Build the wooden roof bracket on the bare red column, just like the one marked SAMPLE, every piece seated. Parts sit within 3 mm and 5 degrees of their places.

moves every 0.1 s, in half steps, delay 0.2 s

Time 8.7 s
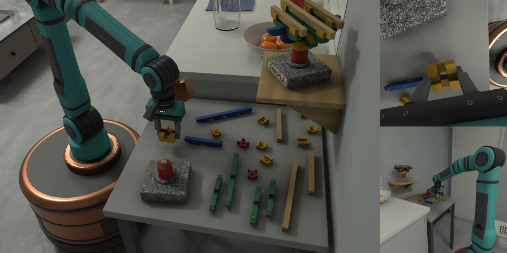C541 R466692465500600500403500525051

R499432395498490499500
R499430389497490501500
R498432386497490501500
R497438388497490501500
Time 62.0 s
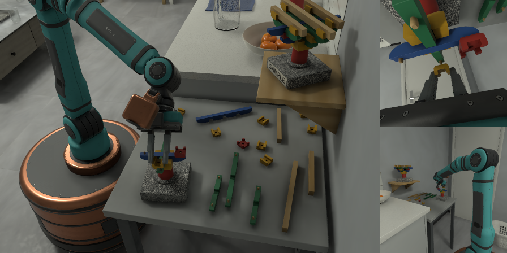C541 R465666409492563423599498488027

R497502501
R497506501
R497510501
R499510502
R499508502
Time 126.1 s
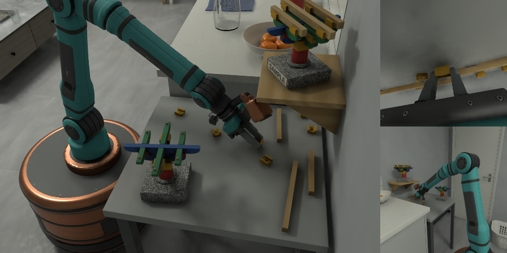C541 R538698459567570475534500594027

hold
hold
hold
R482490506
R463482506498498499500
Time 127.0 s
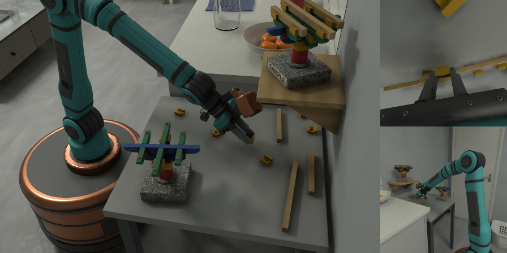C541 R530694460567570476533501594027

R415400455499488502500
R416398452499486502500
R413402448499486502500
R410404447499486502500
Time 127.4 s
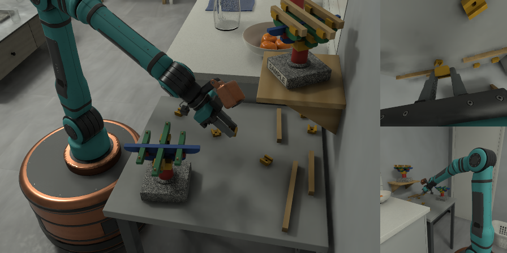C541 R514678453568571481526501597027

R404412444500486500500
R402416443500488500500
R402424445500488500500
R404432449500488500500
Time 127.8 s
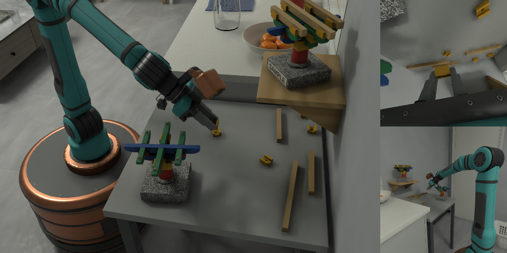C541 R501665445569571486519501598027

R414448457500490500500
R428466465500492500500
R451490477
R472508488
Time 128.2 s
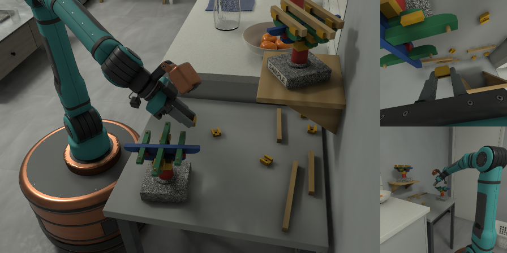C541 R485655436570570491512501599027

R486514496
hold
hold
hold
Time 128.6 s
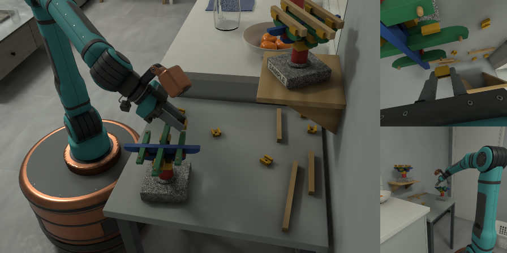C541 R481656435570571491511501599027

hold
R499508502
R498518504501500498500
R500524504
R499520502
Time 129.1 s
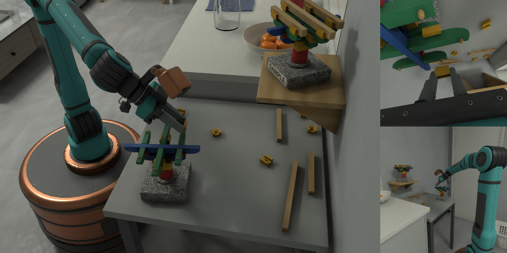C541 R481657434570571491511501599027

R499514502
R499510502
R499506502
R498504504
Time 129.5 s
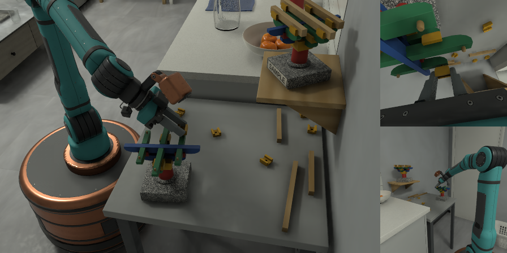C541 R481661435571570492511500599027

hold
hold
hold
hold
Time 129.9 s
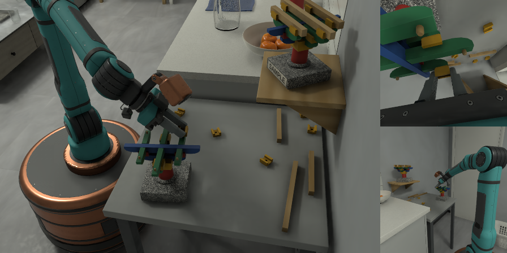C541 R481662435571570492511500599027

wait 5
R497498501500500500510
hold
hold
hold
R499492502
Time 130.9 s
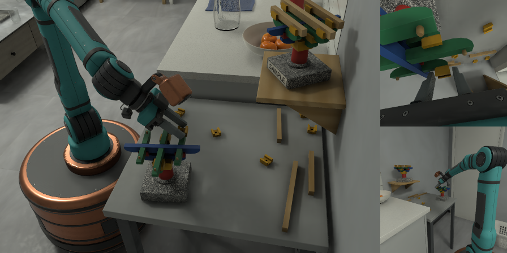C541 R481662435571570492511500599037

R499478502
R502464501
R509456499500496500500
R521460491500490500500
R543476481501480503500
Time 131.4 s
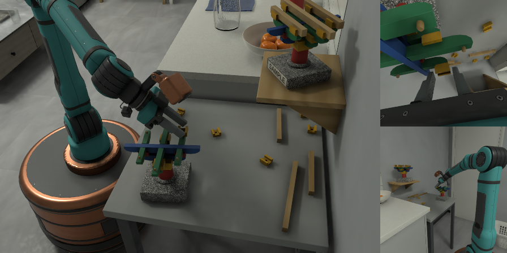C541 R482660435571570492511500599037

R564492471503470503500
R584512462504460506500
R592528456504454506500
R596538454501452507500
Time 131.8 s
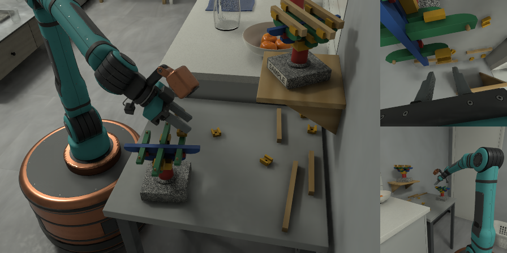C541 R487655432570571498503500600037

R596544454501452507500
R597548456501452507500
R595554460502452505503
R589560468500454504500
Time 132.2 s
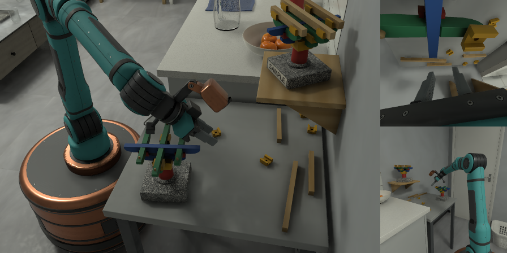C541 R503661424565574517477498597037

R581568482499458502500
R569578505500462500500
R560590532499466497500
R550598556497472497500
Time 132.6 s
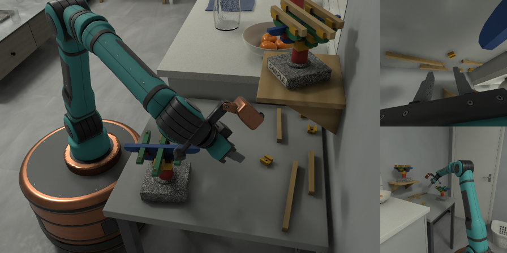C541 R518671418556576533453497588040

R544598571497478497500
R540586575497484497500
R538570568497488497500
R535548556
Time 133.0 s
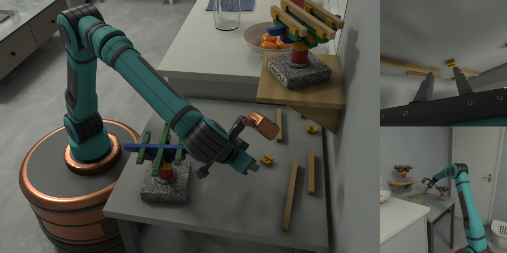C541 R528688426550576542437499578040

R526530541
R518514525
R508504512501500498500
hold
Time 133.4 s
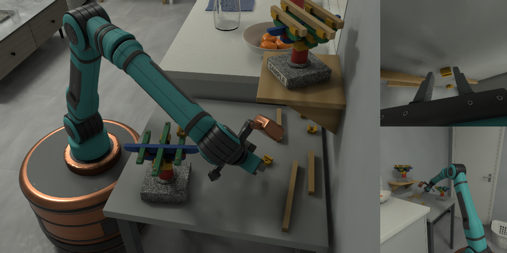C541 R533696434549576543434500575040

hold
hold
R506500511
R517506520
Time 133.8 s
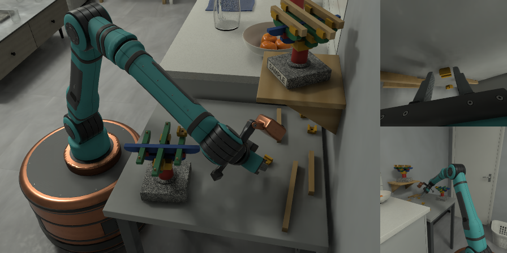C541 R534697435549575543434500575040

R527510529
R530512532
R529510530
R524508525
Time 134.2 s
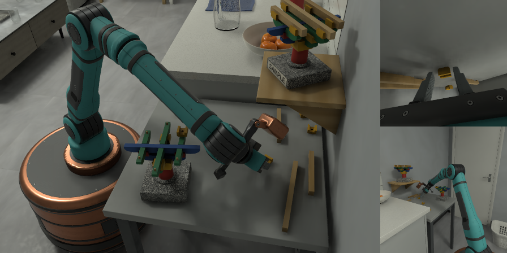C541 R537699438549575543434500575040

R516504518
R510502513
hold
hold
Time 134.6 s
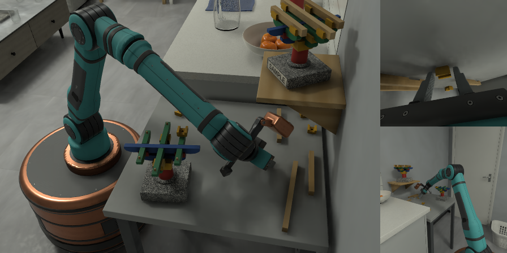C541 R541700442549575543434500575040

hold
R499498502500500500460
hold
hold
hold
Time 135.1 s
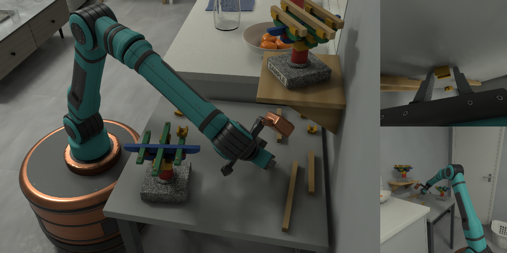C541 R542701442549575543434500575039

R497492501
R496484500
R490474493
R478464484
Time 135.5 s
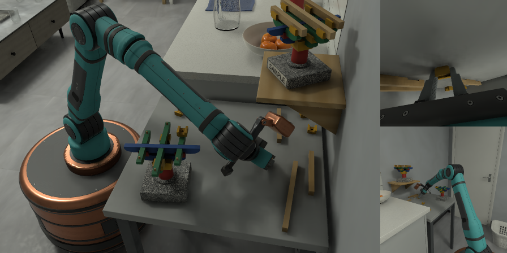C541 R542700442549575543434500575027

R477466482
R481476488
hold
hold
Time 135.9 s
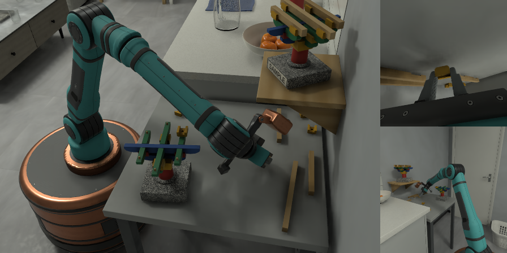C541 R539696440549575543434500575027

hold
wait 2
R488494488
R476490475500502500500
R459476452502508501500
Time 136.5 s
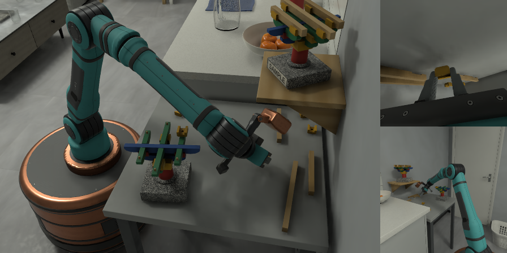C541 R538695439549575543434500575027

R450458438501514503500
R447432430500522504500
R448410432498528506500
R448394439497534507500
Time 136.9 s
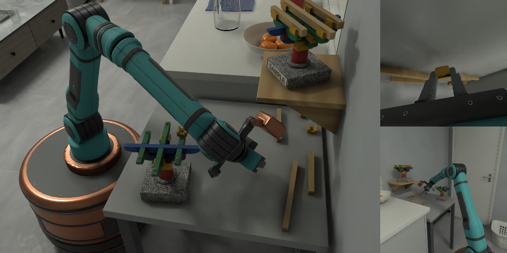C541 R532692431551575541438499578027

R443388445497538507500
R427394452498542506500
R410406456497544501500
R395420460496544498500
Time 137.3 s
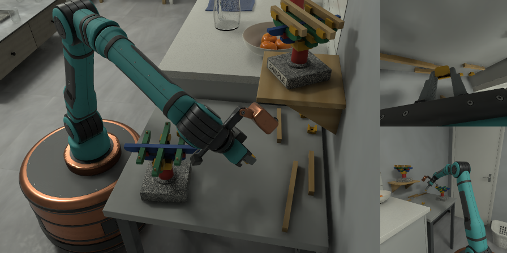C541 R524675421555578531453497588027

R386430462497544497500
R381440469498544495500
R376446474498544495500
R377452478498542495500
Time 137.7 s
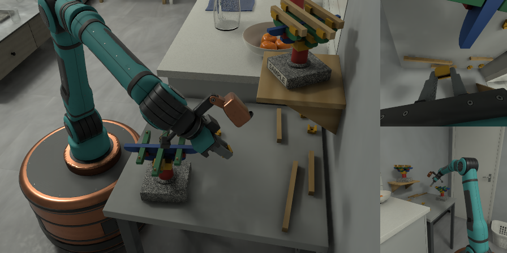C541 R505662414562577514480499598027

R383458483497540497500
R397470487497534497500
R417482491496528498500
R444498494498518499500
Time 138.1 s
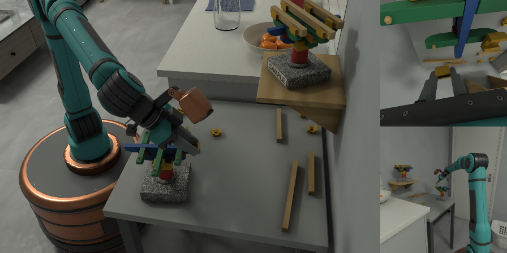C541 R488656411565576500500500600027

R468510498
R485514500500504500500
hold
hold
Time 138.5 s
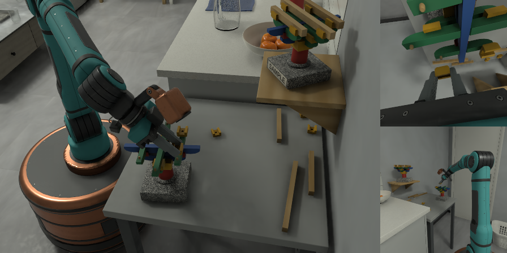C541 R479656410566575493510500599027

hold
hold
R499508502
R499518502
R499524502
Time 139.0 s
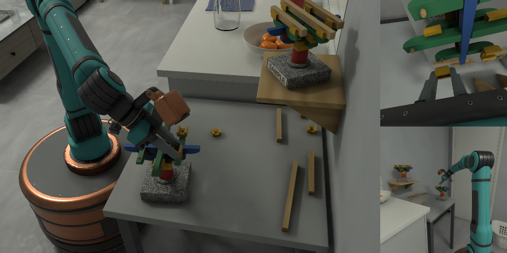C541 R478656410566575493511500599027

R499520502
R499514502
R499510502
R499508502
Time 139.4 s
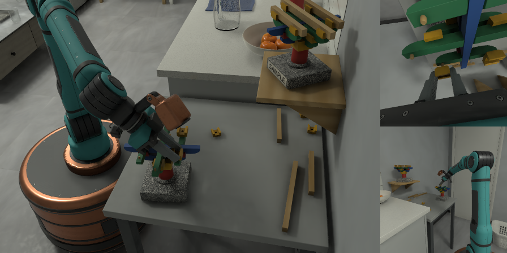C541 R478660409566575493511500599027

hold
R497502503
hold
hold
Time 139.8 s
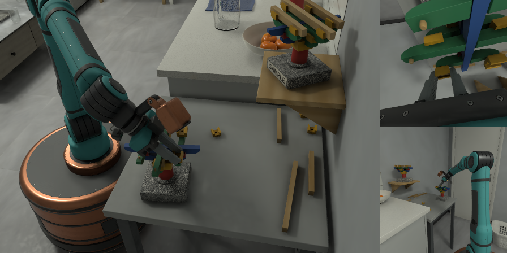C541 R479662409566575493511500599027

hold
R499496502
hold
R499496502500500500510
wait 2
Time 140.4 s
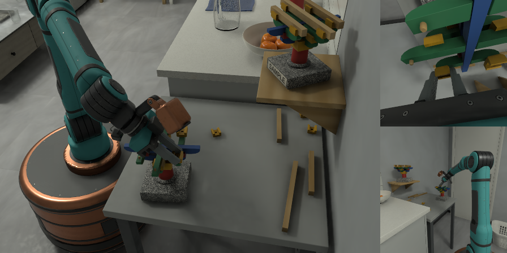C541 R478662410566575493511500599027

hold
R499488502
R499472502
R504460502498498499500
R509458504498494499500
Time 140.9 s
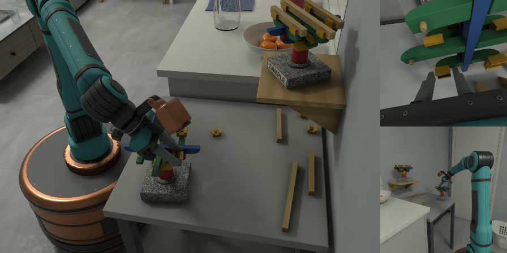C541 R479661409566575493511500599037

R524464504496484498500
R543478505494474498500
R561492504493464497500
R574504505491458496500
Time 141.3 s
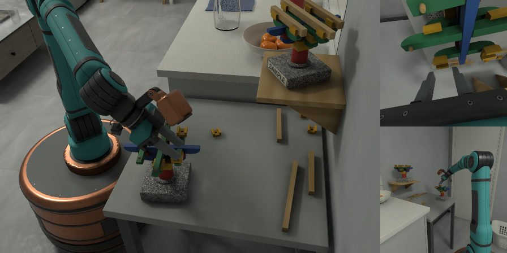C541 R480656410566575494508501600037

R578512505489454495500
R583520505490452493500
R584524507490452493500
R584528507491452492500
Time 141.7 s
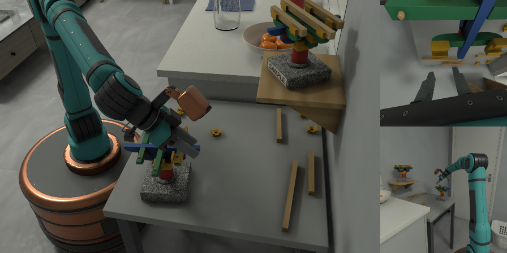C541 R491656410567574505486506599037

R583532509491452490505
R584536512491450490500
R586542517492452488500
R588548524492452488500
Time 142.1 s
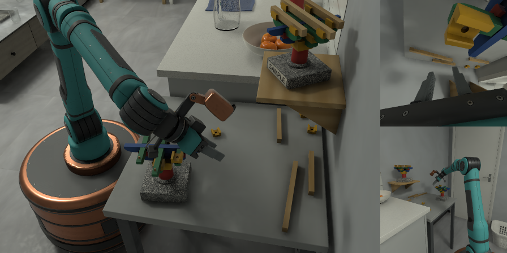C541 R507662411566572521457514589042

R589554531493452486500
R590558538495452485500
R593564548498452484500
R592568559499452482500
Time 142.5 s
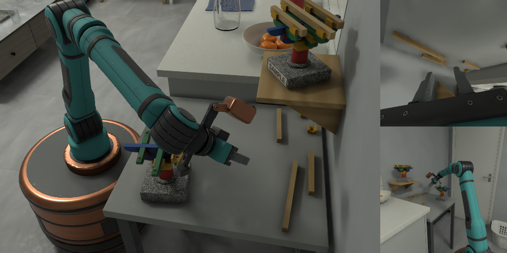C541 R519669413564569533438520576042

R589572572501456481500
R579574585503460482500
R565570597506468485500
R550564603509474489500
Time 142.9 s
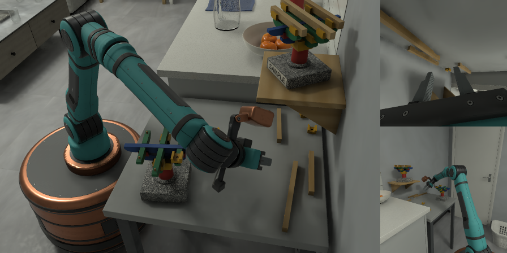C541 R535680421559564549423528557042

R538550601510482491500
R527538590509488493500
R520526576507494494500
R516518565506496496500
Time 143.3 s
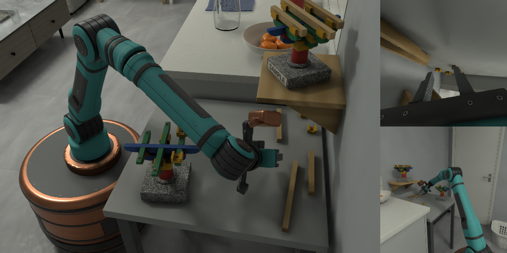C541 R544691437554558560416532545042

R514512560505496498500
R513510556506496500500
R513508556506498500500
R516508561506498502500
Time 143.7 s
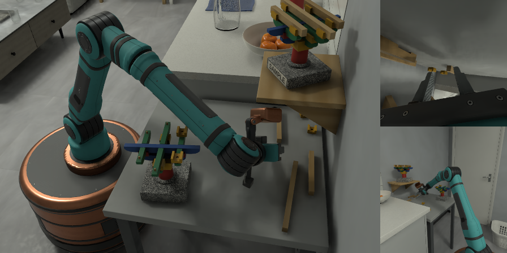C541 R548696450554554565416532543042

R515506563507498503500
R516506565508498508500
R515504563509498510500
R513502556507498514500
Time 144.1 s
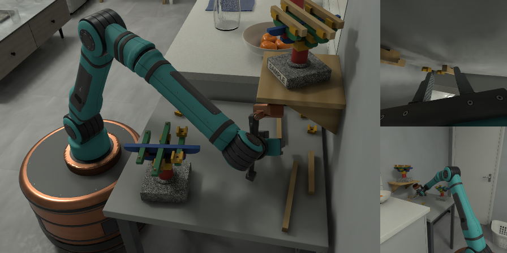C541 R551698459552552567415529543042

R512500549506498516500
R510500543506498518500
R509498536506498518500
R506498533505498519500
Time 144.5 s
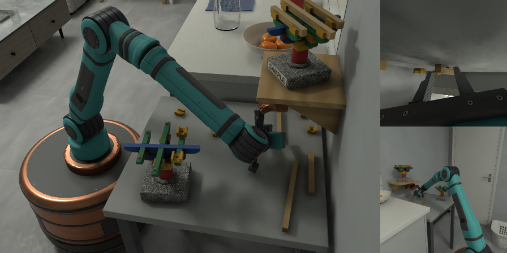C541 R553699467548553570413522544042

R505498530505498519500
R504498528506498522500
R501498524505498519500
R501500524505498515500
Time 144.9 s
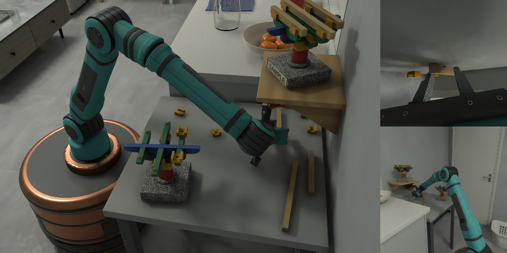C541 R555699472542556572411511543042

R500500522502498510500
R500500515
hold
hold
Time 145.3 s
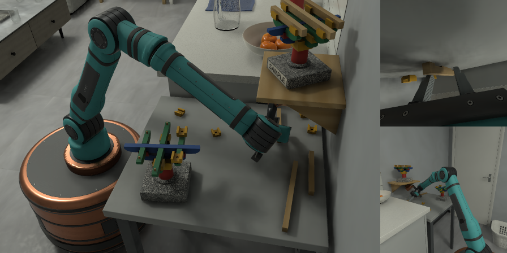C541 R555699476535557574409501542042

hold
R505498515
R510500528
R514502539500502500500
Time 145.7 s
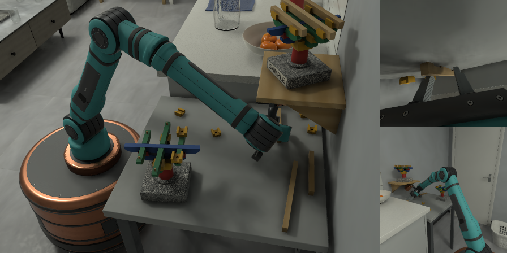C541 R556699477535557574409500542042

R517502542
R516502539
R514500534
R509500525
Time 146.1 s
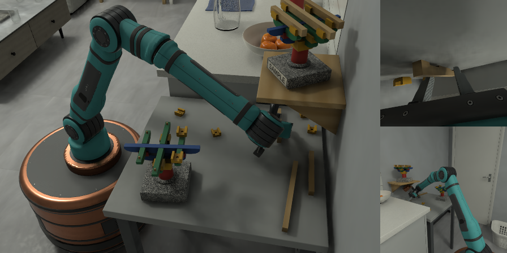C541 R558700483535557574410500543042

R504498517
R502498510
hold
hold
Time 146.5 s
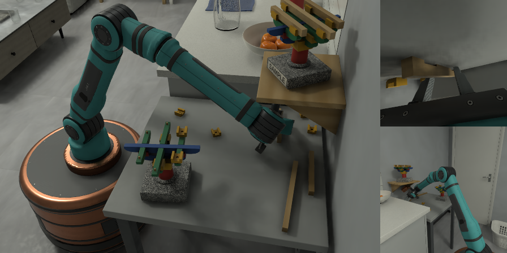C541 R560701486535557574410500543042

R499496502500500500460
R499496502500500500460
R499496502500500500460
R497498501500500500478
hold
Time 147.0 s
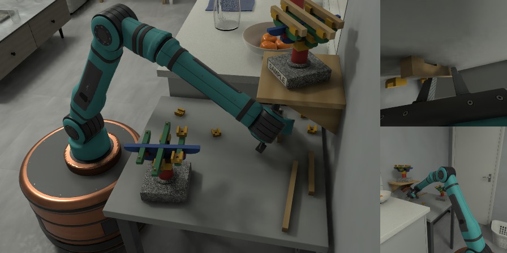C541 R560700486535557574410500543022

hold
R497496501
R496492498
R492488488
R485484474
